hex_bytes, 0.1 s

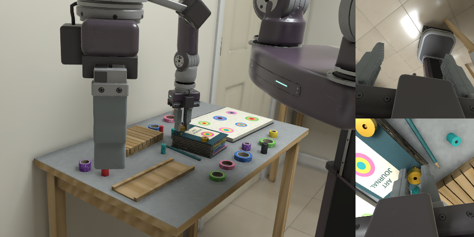R 41 438 1213, 0 100 0, -92 0 -40, 21. L -63 154 384, 0 100 0, -16 0 99, 94. Base. Camera 515, 2 32 95, 100 -6 0

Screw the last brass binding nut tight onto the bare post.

8007F9818800800800FFF800800800800800800000800800800
